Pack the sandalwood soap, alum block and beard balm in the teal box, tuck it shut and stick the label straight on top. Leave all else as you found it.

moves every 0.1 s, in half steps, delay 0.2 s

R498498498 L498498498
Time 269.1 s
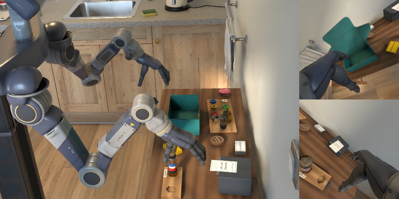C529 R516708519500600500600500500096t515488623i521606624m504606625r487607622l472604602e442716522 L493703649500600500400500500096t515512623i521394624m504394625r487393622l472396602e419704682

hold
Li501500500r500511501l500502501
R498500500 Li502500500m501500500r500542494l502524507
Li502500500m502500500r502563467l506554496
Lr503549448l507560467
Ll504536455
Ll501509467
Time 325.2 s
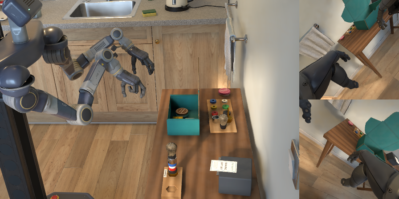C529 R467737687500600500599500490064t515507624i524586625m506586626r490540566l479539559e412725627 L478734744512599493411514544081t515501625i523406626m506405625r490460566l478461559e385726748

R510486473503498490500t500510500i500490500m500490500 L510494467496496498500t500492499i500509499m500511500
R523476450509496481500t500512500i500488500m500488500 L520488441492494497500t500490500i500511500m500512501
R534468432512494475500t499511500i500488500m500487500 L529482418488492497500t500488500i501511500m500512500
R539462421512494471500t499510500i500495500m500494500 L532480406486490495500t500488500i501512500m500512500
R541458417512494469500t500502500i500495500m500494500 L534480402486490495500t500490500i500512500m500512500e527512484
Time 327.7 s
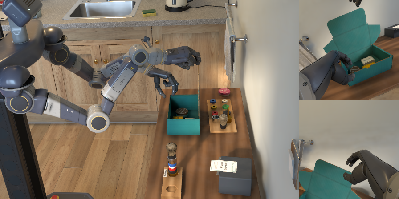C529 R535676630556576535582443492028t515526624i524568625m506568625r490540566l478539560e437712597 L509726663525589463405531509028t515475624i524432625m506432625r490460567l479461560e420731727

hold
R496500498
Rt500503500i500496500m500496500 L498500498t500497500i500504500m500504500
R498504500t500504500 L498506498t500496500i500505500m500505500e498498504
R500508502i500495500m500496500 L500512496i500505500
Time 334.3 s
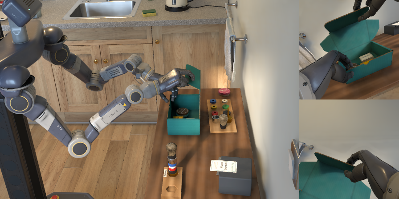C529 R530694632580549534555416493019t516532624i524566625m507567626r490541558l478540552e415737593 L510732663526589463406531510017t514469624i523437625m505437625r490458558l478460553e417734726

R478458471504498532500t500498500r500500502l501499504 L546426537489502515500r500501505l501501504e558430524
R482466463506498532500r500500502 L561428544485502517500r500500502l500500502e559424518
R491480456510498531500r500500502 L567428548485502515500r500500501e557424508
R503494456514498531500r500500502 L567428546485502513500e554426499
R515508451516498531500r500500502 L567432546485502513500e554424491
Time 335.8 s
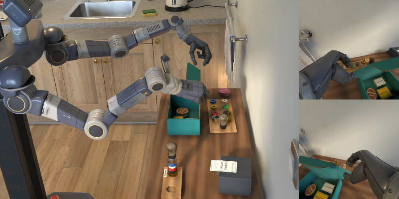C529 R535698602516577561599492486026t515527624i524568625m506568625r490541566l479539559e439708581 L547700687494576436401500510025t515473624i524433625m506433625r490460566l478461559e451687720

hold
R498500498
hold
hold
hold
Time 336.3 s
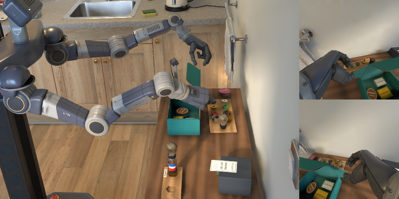C529 R537700599509576565599500486026t515527624i524568625m506568625r490541566l479539559e441704579 L547700687494577436400500510025t515473624i524433625m506433625r490460566l478461559e451687720

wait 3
R498502504t500503500i500496500m500497500 L496504494t500498500i500503500m500503500
R499510510i500499500m500499500 L495510488500502500500t500497500i500502500m500502500
R501520518i500498500m500498500 L495520482t500498500i500503500m500503500
R501526522500498500500i500501500m501500500 L497526476t500497500i500503500m500503500
R501528524t500504499i500498500m500498500r500500499l500501499 L497528476m500502500
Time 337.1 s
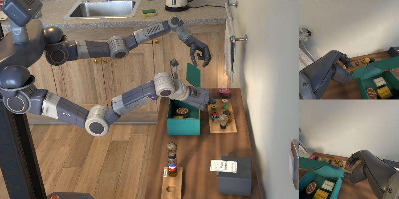C529 R538702601509576564599500486022t515529624i524566625m506566625r490541566l479539559e441704580 L547702685493576436401500510021t515471624i524435625m506435625r490460566l478461559e451688720

R499524524t500499500i500501500m500501500r500499500l500501500 L495524478t500499500m500502500
R499516516t500503500i500498500m500498500r500500499 L493516484t500499500i500502500
R499510508t499501500i500498500m500497500r500500501l500500501 L495508488t500494499i499504499m500504499r500500498l501500499
Rt500501500i500499500m500499500 L496502494t500499500i500501500m500501500r500500501l501500500
Rt500506498i500497499m500497499r500500499l500500499 Li500499500m500499500r500500501
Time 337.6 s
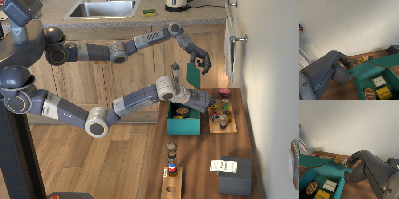C529 R539709606509576564599500487018t515531624i524565625m506565625r490540565l479540559e439708583 L547708680493576436401500511015t515469624i524439625m506439625r490460566l478461559e450694719

Rt500499500i500501500m500499500r499500500l500499500 Ll500500501
Rt500503500i500499500m500498500r500500499l500500499 Lt500498500i500504500m500504500
Rt500500502i500498501m500496501r500500501l500500501 Lt500497500i500504500
Rt500502501 Lt500497500i500505500m500505500
Rt500503500i500496500m500495500 Lt500497500i500505500m500505500
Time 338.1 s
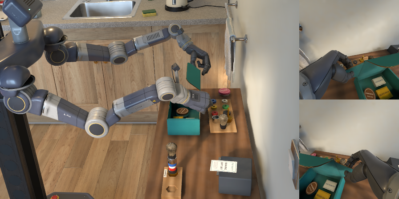C529 R539709607509576564599500487014t515533623i524563625m506562625r490540565l478539559e439708583 L547709680493576436401500510013t515467624i524440625m506440625r490460566l479461559e450694719

Rt500505500i500495500m500495500 Lt500497500i500505500m500505500
Rt500505500i500495500m500495500 Lt500497500i500505500m500505500
Rt500504500i500495500m500495500 Lt500499501
Rt500500499i500494500m500499500 Lt500497499i499502499m500501499r500500499
Rt500503499i500498500m500498499 Lt501492497i499503498m499502498r500500497l500500498
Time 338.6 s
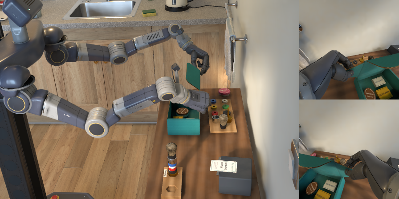C529 R539709607509576564599500487002t515538625i524556626m506554626r490540566l478539560e439708583 L547709680493576436401500510001t515463624i524448626m507448626r490460566l479461560e450694719

Rt500508498i499499499m500496498r500500499l501500499 Lt501488496i499504498m499503498l501500497
Rt501513496i499498498m499495497r500500497l501500497 Lt501490496m499504498r500500497
Rt501514496i499496498m499494497 Lt501490497i499506498m500505498r500500497l501499497
Rt501512496r500500497l501500497 Lr500500497
Ri499495498m500493497r500500497 Li498506498r500500497l500500498
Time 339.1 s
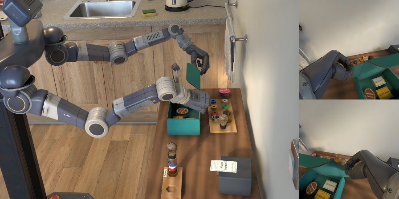C529 R539709607509576564599500487000t515540624i523554625m506554626r490540564l479539558e439708583 L547709680493576436401500510000t515462624i524448625m506448625r490460563l479461557e450694719

Rr500500497l500500498 Lr500500497l500500498
Rr500500497l500500498
Lr500499498l500499498
Rr500501497l500501498
R494498500500506500500 L494500498500496500500
R490498503502512500500 L490500499498488500500r499499499l500499499
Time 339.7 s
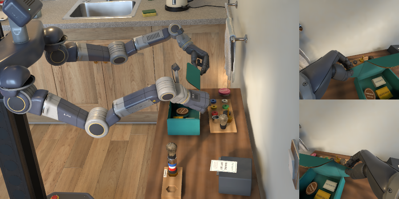C529 R539709607509576564599500487000t515540624i524554625m507554626r490540559l479539554e439708583 L547709680493576436401500510000t515462624i523448625m506448625r490459558l479459552e450694719

R484500505502520498500r500501498l500501498 L482500499496478500500e478534527
R478500507504528498500 L478500497496472498500
R476500507506534498500 L474500496496468498500i499505498r500499499
R477500509506536498500i499496499m499492496r499502499l500501500 L474500494494464500500
R477500513506536500500 L473500492494464500500
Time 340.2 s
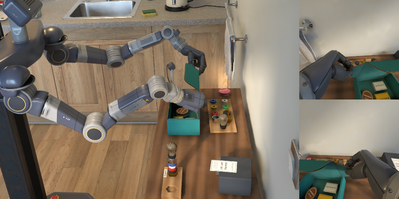C529 R536709607521575563595499469000t514540624i524553625m507554626r490541556l478541551e436715585 L544709680506575434400501492000t515462624i523449625m506448625r490458557l478458551e445702724

R477500515506536498500 L475500488494464498500
R477500519506534496500 L475500484492464499500
R477500523508534496500t504511496 L473500478492464499500m499507497
R480502527508536496500 L474500474494466496500
R482502529506536496500 L476502471494466496500
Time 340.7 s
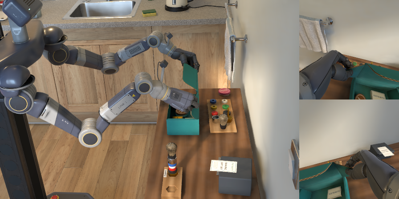C529 R531709609544571555579499439000t514541624i523554625m507554626r490543556l478542551e428725592 L539709679530571436409500458000t514461624i524448625m506447626r490458556l478458551e437712729

R484502531506534496500 L478502471494464496500e501520478
R486502533506534496500 L480502469494464496500i498507497m500504498e506514474
R488502533506534496500 L482502465496468496500
R490502535504530494500t501512496i499493497m499495498 L484502465496470496500
R492504531504524494500 L486504469496476496500
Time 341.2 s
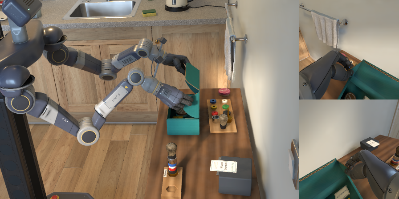C529 R527709616564565541554500416000t516540624i524556626m507552625r490543556l478542551e424729600 L534709674553565446428500430000t516462624i524446626m506449624r490458556l478458551e435719724

R490508527504516494500 L486506473496484494500t500489496m500502499
R483512523504508494500 L481512479496490494500
R475520520503502492500t498512496i498493498 L473518484496496492500
R471528514503500492500 L469528490496500492500
R467536510505498492500 L468536496494502492500e456540507
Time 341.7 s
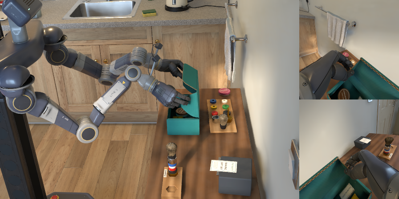C529 R525710620574560530538500407001t518540625i524558626m506554626r490543556l478542551e421729606 L530710670566560454443500418002t517463624i524445626m506448625r490458556l478458551e435723717

R468544508505496490500 L470542498494504492500
R472548504505494490500 L472546500494506492500t498489496
R476548501505494490500 L478548501494506492500
R482546499505494492500 L482548501494506492500t499491497i499507498m500503499
R488538501504496494500 L488538499496504494500t501497499i500502499m500501499
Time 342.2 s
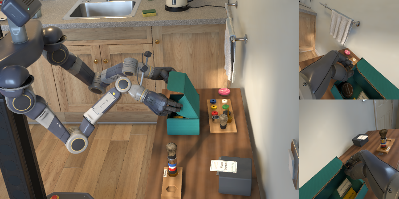C529 R516718621580550533538499407002t516540625i524558626m506555626r490543556l478542551e410740602 L521718671571550450443500418002t516463624i524445626m506448625r490458556l478458551e422734718

R492526500t500512496i499491497m499492496 L494526498498504498500t501500500i500499500m500499500
R496516498502498500500 Lt501501500i500497500m500498500
R500510498 Lt500503500i500497500m500496500
L500502498t500504500i500496500m500496500
Lt499509500i500489500m500488500r500500503l501502502
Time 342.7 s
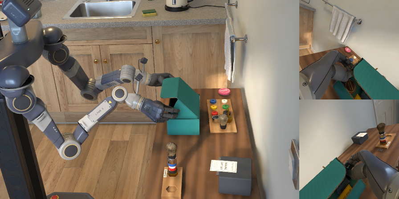C529 R514724621583544535539499408002t516538625i525557626m506554626r490543556l478542551e402744599 L519724672572545447441500420006t516465625i525443626m507446625r490458556l478458551e412741717

Lt499506500i499491499r500501504l500501503
Li499495499r500502507l500502506
L500500502i499500500
L502500502r500499503l500500503
Lr500500502l501500502
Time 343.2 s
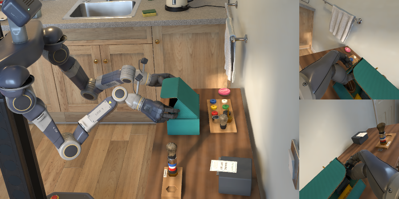C529 R514724621583544535539499408002t516538625i525556626m506554626r490543556l478542551e402745599 L519725671571545447440500420025t515473625i524433625m507434625r490459562l478461556e412741717

Lr500500502
hold
Ll500500501
L494496502r500501501
L487490509e495500510
L485478519504504500500t500508500i500492500m500492500e497492520
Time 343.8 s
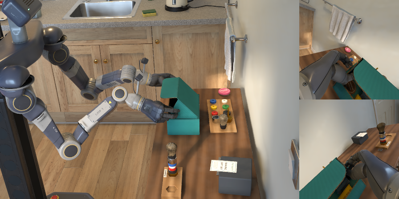C529 R514724621583544535539499408002t516538625i525556626m506554626r490543556l478542551e402745599 L520725672571545447440500420025t515473625i523434626m507433625r490459566l479461559e412741717

L492464531508510503500t500513500i500487500m500487500
L508452536512516505500
Rt498513495m500494497 L526446534518522507500
L540446530523526509500
L544448525523526509500
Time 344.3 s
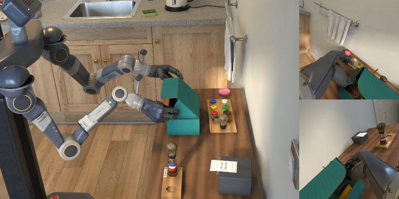C529 R514724621583544535539499408002t516538625i525556626m506554626r490543556l478542551e402745599 L519716679565551444433504425049t515485625i523422626m507421625r490460566l478461560e413737723

L545458511523526509500e553418541
L548472491521526509500e554422525
L548484473521526511500
L550492459523526509500
L547498451523526509500
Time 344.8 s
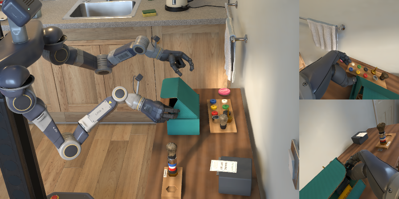C529 R514724621583544535539499408002t516538625i525556626m506554626r490543556l478542551e402745599 L531707682546568443417511446051t515486625i523421626m507420625r490460566l478461560e428717735

L540506441523526509500
L532512430523526509500
L525522416521524509500e549460445
L518530411521524509500e544464439
L511532413521524509500e538470438
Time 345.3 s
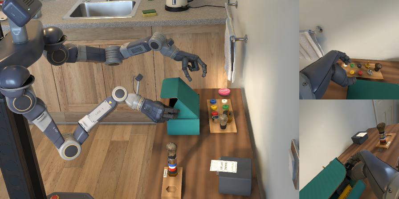C529 R514724621583544535539500408002t516538625i525556626m506554626r490543556l478542551e402745599 L542709666525583450405511471051t515486625i523421626m507420625r490460566l478461560e443702728

Ri497491497m500495498 L502530428516518507500
L491528452510512505500
Rt499507498i499496498m500497499 L485524477506506504500
Rt500501500i501500500m499500500 L486516493
R498504500t500499500i501502500m500502500 L490506499
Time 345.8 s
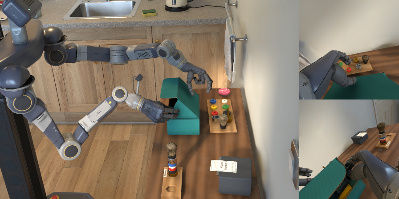C529 R514724621583544535539500408002t516538625i524556626m506554626r490543556l478542551e402745599 L543718648511591460401507489051t515486625i523421626m507420625r490460566l478461560e451696714

Rt500497500i500503500m500503500
R492500497t499496500i500504500m500504500
R482492493t499493500i500507500m500509500r500499502l500499501
R467478492496496500500t499486500i499514500m500516500r501497503l501498505 Lt499502500
R452468497488492501500t500486500i499513500m500515500r500499505l500499503
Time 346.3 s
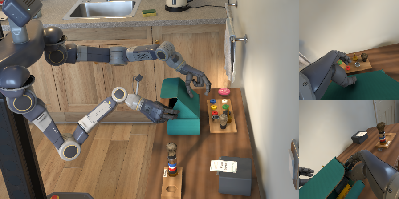C529 R513725620582545535540500408011t516534625i525561626m506558626r490543556l478542551e401745598 L542719648510591460401507489049t516485624i523421626m507420625r490460566l478461560e451697714

R444462503480488501500t500491499i499508499r500499503l501498503 Lt498502500
R445458513474484502500r500500502l501498503
R447458519470480504500r500500502 Lt498503500
R449460521468480504500r500500502 L498500500
R457464521468482502500r500500502l500500502
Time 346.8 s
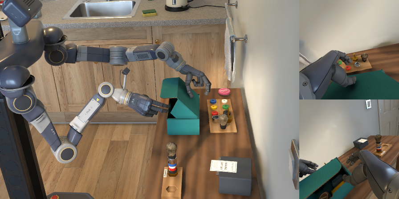C529 R500716622577552536549486414040t515520624i524574625m506574626r490541561l479539557e397747597 L542719648510591460401507489049t515484624i523421626m507420625r490460566l478461560e451697714

R469470518470482502500r500500502 Lt498503500
R483478515470480502500r500500502 Lt498504500
R495486510470480504500r500500502l500501501
R501488510470480504500r500500502
R503488512468480502500 Lt498504500
